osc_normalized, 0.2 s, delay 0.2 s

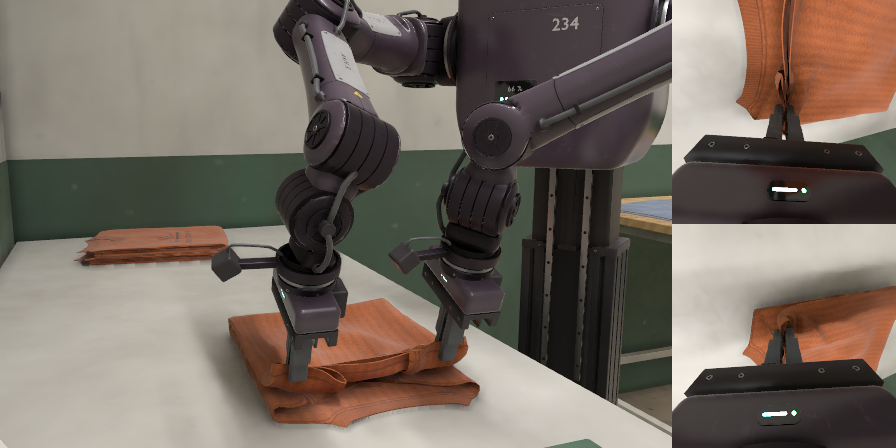R 525 -144 52, -20 -28 -94, -56 -75 34, 4. L 369 -29 53, -20 -28 -94, -56 -75 35, 4. Base. Camera 1083 303 341, -81 -56 -16, -57 82 0

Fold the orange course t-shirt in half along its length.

[0.021, 0.028, -0.025, -0.024, 0.016, -0.001, 0.91, 0.020, 0.030, -0.027, -0.024, 0.015, -0.001, 0.91, 0.000, 0.000, 0.000]
